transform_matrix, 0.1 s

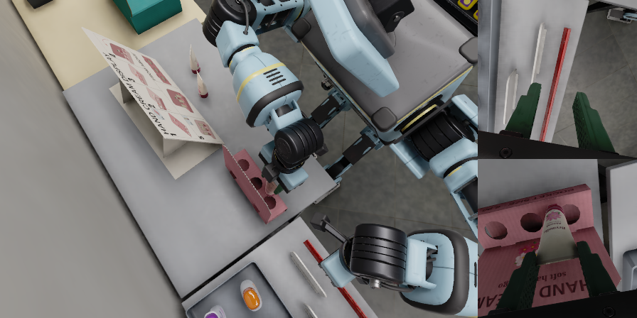R 446 105 173, 20 0 -98, -2 100 -1, 43. L 444 329 250, 0 0 -100, -100 -2 0, 36. Base. Camera 612 247 920, -16 -30 -94, -84 54 -3
right matrix: -0.979 -0.021 0.202 0.446 -0.022 1.000 -0.002 0.105 -0.202 -0.006 -0.979 0.173; gripper: 0.043
left matrix: 0.022 -1.000 -0.002 0.444 -1.000 -0.022 0.005 0.329 -0.005 0.002 -1.000 0.250; gripper: 0.036
base: 0.000 0.000 0.000

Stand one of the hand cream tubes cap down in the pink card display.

right matrix: -0.979 -0.030 0.203 0.461 -0.030 1.000 0.001 0.125 -0.203 -0.005 -0.979 0.167; gripper: 0.037
left matrix: 0.022 -1.000 -0.002 0.444 -1.000 -0.022 0.004 0.329 -0.004 0.002 -1.000 0.249
